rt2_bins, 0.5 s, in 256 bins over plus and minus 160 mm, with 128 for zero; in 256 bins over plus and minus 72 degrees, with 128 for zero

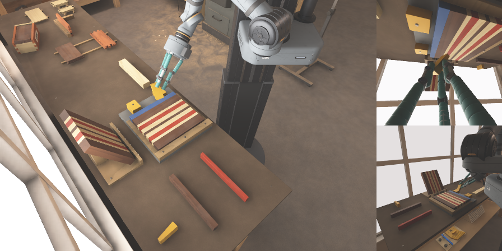R 157 -436 152, 57 -45 -69, 7 86 -51, 26. Base. Camera 946 -311 863, -62 0 -78, 0 100 0

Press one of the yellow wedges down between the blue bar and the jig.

0 81 135 111 110 146 159 210 128 128 128
